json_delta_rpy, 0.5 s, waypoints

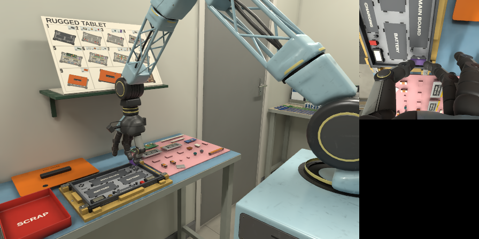R 745 34 69, 1 0 -100, 100 -8 1, 20, tips 0 -22 176, 30 94 176, 0 21 178, -30 95 177. Base. Camera -9 570 461, 66 -71 -25, -73 -68 0

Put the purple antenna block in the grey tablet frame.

{"arm": {"position": {"x": 0.5, "y": -1.6, "z": -6.0}, "rotation": {"roll": 0.2, "pitch": -0.3, "yaw": 0.0}, "grip": 0.03, "thumb": {"thumb_x": 0.0, "thumb_y": 7.9, "thumb_z": -2.9}, "index": {"index_x": 0.0, "index_y": 0.1, "index_z": -0.1}, "middle": {"middle_x": 0.0, "middle_y": -12.9, "middle_z": -4.9}, "ring": {"ring_x": 0.0, "ring_y": -0.4, "ring_z": 0.2}}}
